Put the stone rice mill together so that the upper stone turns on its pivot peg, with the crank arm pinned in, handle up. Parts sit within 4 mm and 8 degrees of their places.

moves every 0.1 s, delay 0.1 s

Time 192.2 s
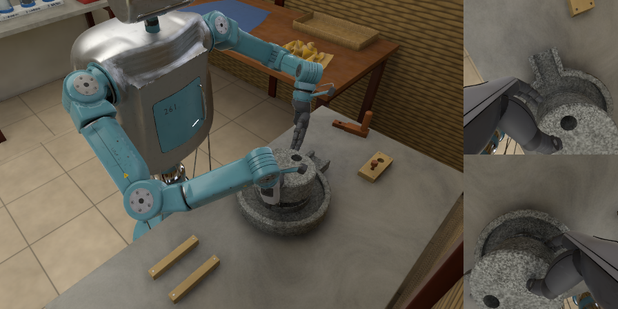C544 R532683410536543582484590459077t515525624i522619618m504614624e448656374 L551676451465543417483410460069t516494624i521410625m504410625e541653547

R498499496t500497500i501500500 L533476538513499489500t500495500m500502500
R497499494t500496500i501500500 L537484540515499487500t500499500m500502500
R496499492t500491500i500494503m500492502 L538489540516500486500i500501500
R495499489t500487500i499489505m500490502 L539490539516500485500
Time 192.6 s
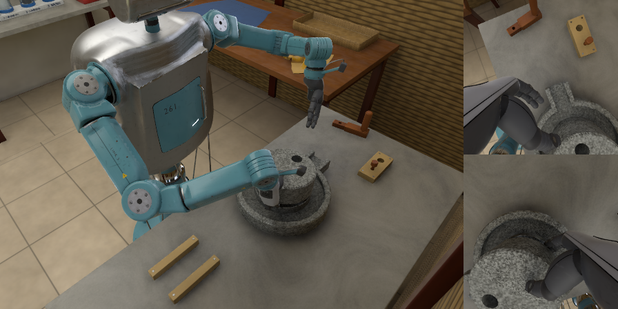C544 R532684409536543583485590460081t515520624i522618619m504613624e447657374 L567669468476565428468425443064t516491624i521413625m504413625e545642552

R495498487t500483500i499486506m500490501 L540492538516500485500
R495497487t500486500i499487505m500490500 L541495537516500485500
R495495488i499489504 L542500536517500486500
R495496491i500499500m500497500 L544504535517500486500
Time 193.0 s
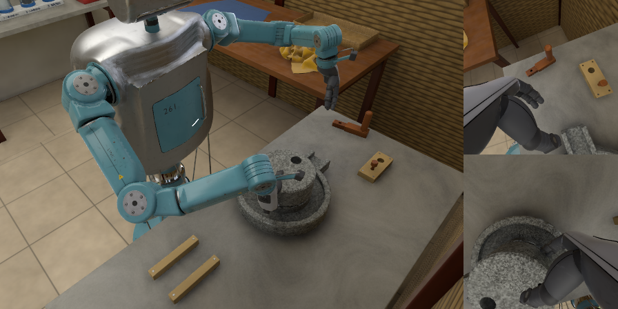C544 R530683404537544582485590459083t515503624i521600626m504602625e445656372 L585667485492584446454449428064t516492624i521413625m504413625e546636554

R495485489t500498500i500505498m500503500 L545507532517501486500
R493473487m500504500 L545509531517501486500
R490468481i500504499m500504500 L545511530517500486500
R487469475500501500500i500502499 L544514529517500486500
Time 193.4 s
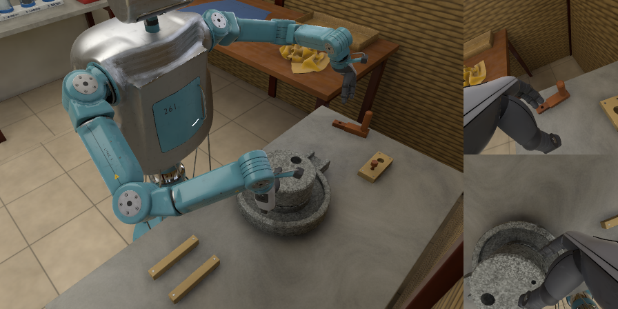C544 R527673398537544582484590458087t515501624i521600626m504605625e444652368 L605671500509594468446478419064t516492624i521413625m504413625e546635553

R483476470i500500499m500499500 L537520524517501486500
R480482466501501500500i500498500m500498500 L528525517516501487500
R479485464501501501500i500497500m500496500e480487483 L516527509513501489500
R479485464501502501500i500496500m500496500e478481480 L506525502510501492500
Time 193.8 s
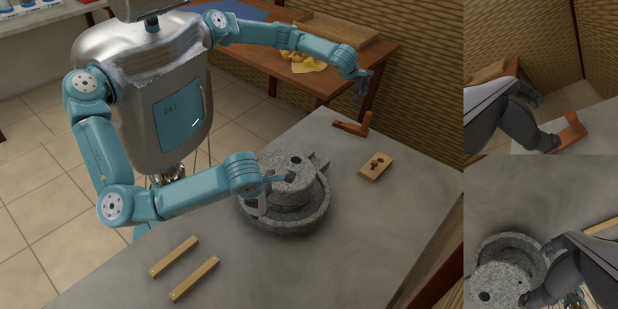C544 R519665384538544581483590459085t515501624i521599625m504604625e437647361 L618681509526596489444506418064t516492624i521413625m504413625e547639551

R479485464i500495500m500496500e478482483 L501516499505501495500
R479485464500502500500i500496500m500496500e480485487
R479485465i500496500m500495500e480482487
R479486465501502500500m500495500e481480487 L500500500500500500500
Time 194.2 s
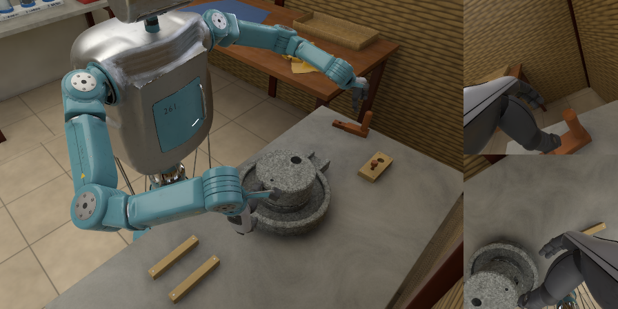C544 R510658369540544580482590460080t515501624i521594625m504599625e428639355 L619685509530595493443512418064t516492624i521413625m504413625e546641550

R480486465m500495500e483483490
R481486466500501500500m500496500e485482492
R484488472500501500500m500497500e489484494
R487491479
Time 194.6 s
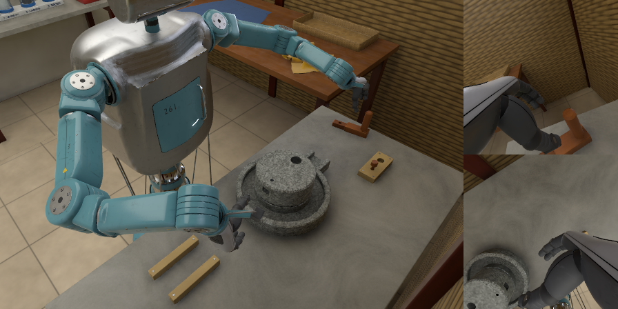C544 R502652355542543580481590462077t515501624i521592625m504594625e421632351 L619685509530595494443512418064t516492624i521413625m504413625e546641550

R493496489
R498499496500501500500
hold
hold
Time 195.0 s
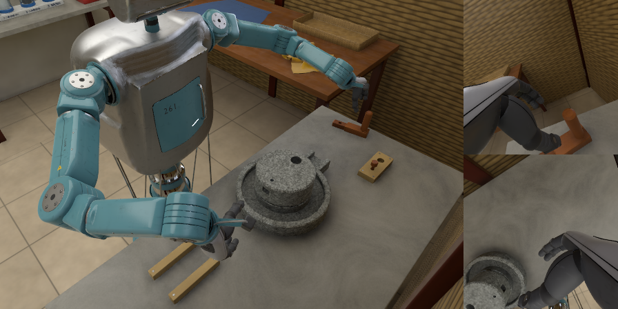C544 R500651352543543580481590462076t515501624i521592625m504593625e420631351 L619685509530595494443512418064t516492624i521413625m504413625e546641550

hold
hold
L501500499
L501501499
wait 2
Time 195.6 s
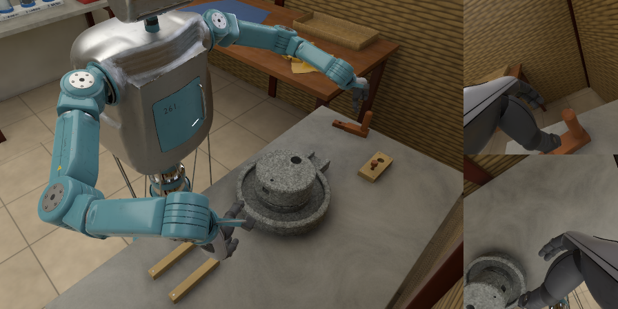C544 R500651352543543580481590462076t515501624i521592625m504593625e420631351 L619685508530595494443512418064t516492624i521413625m504413625e546641549

hold
L500514499500499500500t499494500i500505500m500505500
L499529499e499508496
L499540499500499500500i500505500m500505500
L499543499500499500500t500496500i500505500m500505500
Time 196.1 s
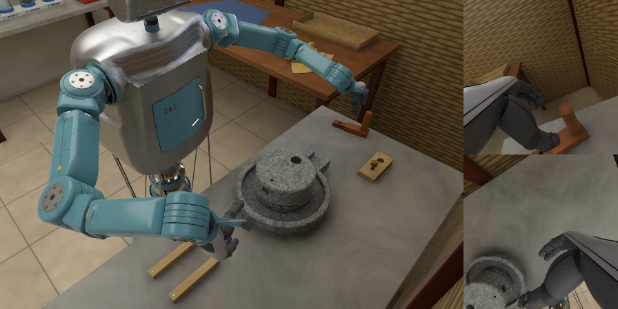C544 R500652352543543580481590462076t515501624i521592625m504593625e420631351 L619693508530595494444512418055t515487624i521418625m505417625e546644548

L499542500i500502500m500501500
L499537500t500499500i500502500m500502500
L500528500t500498500i500502500
L500519500t500494500i500505500m500503500
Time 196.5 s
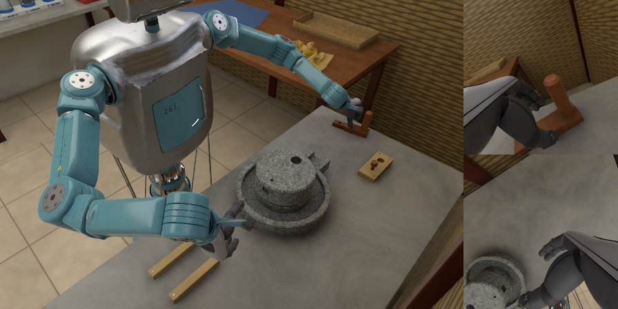C544 R500651352543543580481590462076t515501624i521592625m504593625e420631351 L618710508529595494445512417050t515485624i521421625m505420625e544651544

L500510500t500499500i500501500m500501500
Lt500501500
Li500498500
hold
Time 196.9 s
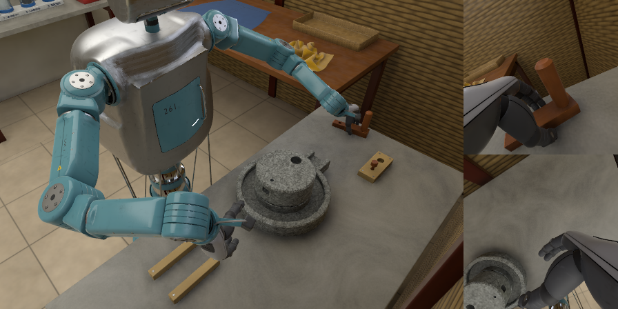C544 R500651352543543580481590462076t515501624i521592625m504593625e420631351 L619714508530595494445512417046t515483624i521423625m505421625e544652543

Lt500498500i500503500m500503500
Lt500495500i500505500m500505500
Li500505500
Lt500496500i500505500m500505500
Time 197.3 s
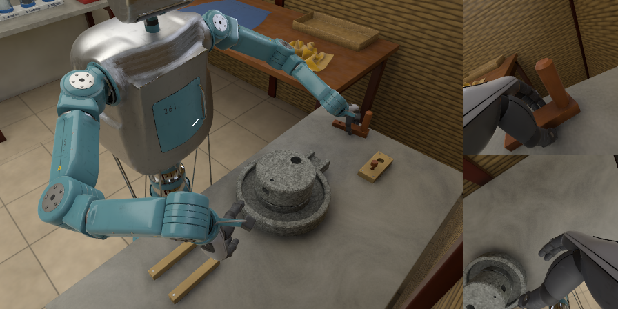C544 R500651352543543580481590462076t515501624i521592625m504593625e420631351 L618714508530595494445512417040t515481624i521426625m505425625e544652543

Lt500496500i500505500m500505500
Li500505500m500505500
Lt500497500i500500499m499505500
Lt501500500i500502500m499500500
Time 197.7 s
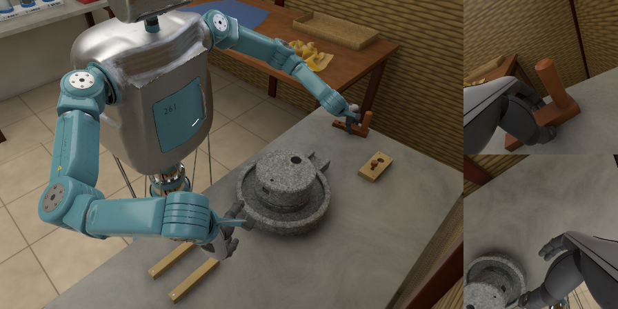C544 R500651352543543580481590462076t515501624i521592625m504593625e420631351 L619714508530595494445512417034t515479624i521429625m504430626e544652543

Lt501495499i500504499m500501499
Lt501491499i500507499m500502499
Lt500489498i500508498m500503499
Lt500490498m500503499
Lt500490498i499508499m500504499
hold
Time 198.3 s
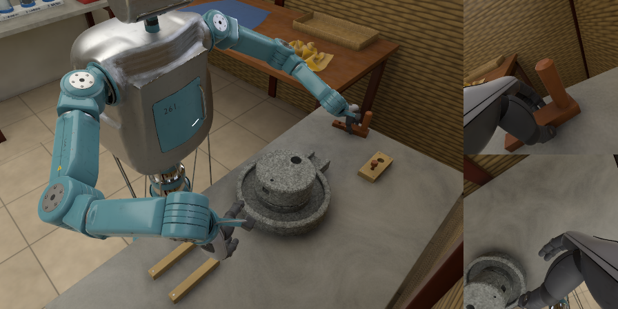C544 R500651352543543580481590462076t515501624i521592625m504593625e420631351 L619714508530595494445512417032t515477624i521431625m504430625e544652543

hold
L499482500
L497464498e505483510
L489454488501505501500
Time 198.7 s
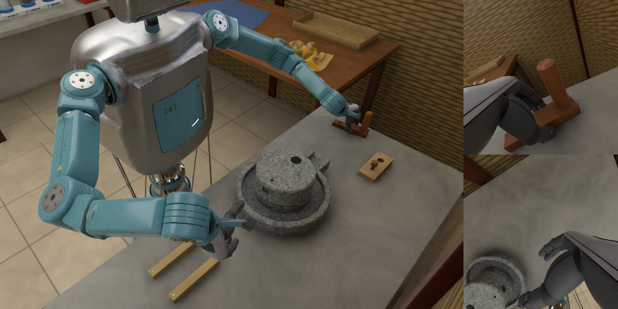C544 R500651352543543580481590462076t515501624i521592625m504593625e420631351 L618709508530595494445512417032t515478624i521431626m504431625e545649545

L478454476502511502500
L469460466502515503500
L463467460502517503500
L461470458502518503500
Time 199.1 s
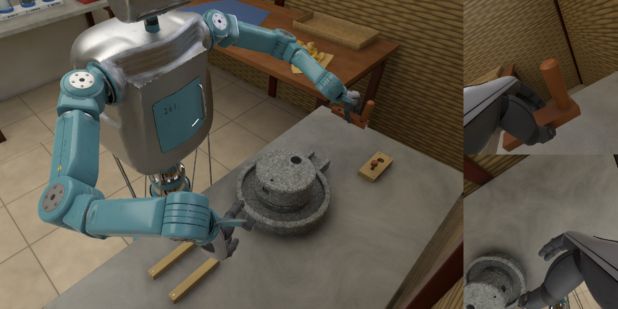C544 R500651352543543580481590462076t515501624i521592625m504593625e420631351 L608691497526596492432512428032t514478624i521431626m504431625e546644548

L460471457502518503500e506496490
L459474456502519503500e507499485
L458477455502519503500e508502480
L458481455501519503500e507504475
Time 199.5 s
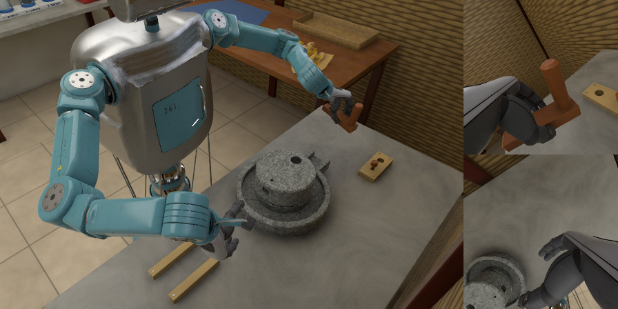C544 R500652352543543580481590462076t515501624i521592625m504593625e420631351 L590679479520597489414512450032t514478624i521431626m504431625e549644542

L457484454501519503500e507505471
L456489453500519502500e505507467
L456493453500519502500e503509464
L457497453500519502500e501509462
